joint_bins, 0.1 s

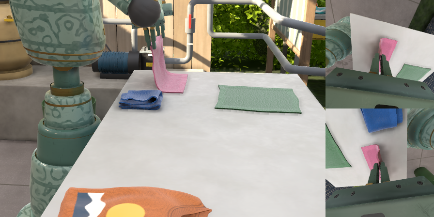R joints 58 33 -79 132 93 -121 55, 317 -88 968, 15 8 -99, -97 22 -13, 7. L joints 74 44 -90 123 94 -93 6, 373 136 968, 9 -13 -99, 97 -21 12, 6. Torso joints 406. Base. Camera 189 -1631 1269, 10 94 -33, 99 -11 0

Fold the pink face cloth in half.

123 127 126 128 123 128 129 18 124 129 126 130 124 130 129 18 128 128 128 128
